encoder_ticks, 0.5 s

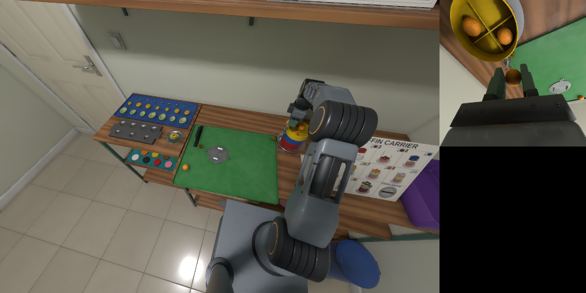R joints 4 43 72 0 65 95, 617 -44 197, 0 0 -100, -99 17 0, 29. Torso joints 547. Base. Head 14 55. Camera 9 184 744, 55 14 -82, 25 -97 0
2099,2535,2873,2046,2782,3133,29,547,0,0,2048,2213,2679

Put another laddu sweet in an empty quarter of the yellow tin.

2145,2668,2643,2044,2875,3183,27,547,0,0,2048,2212,2679
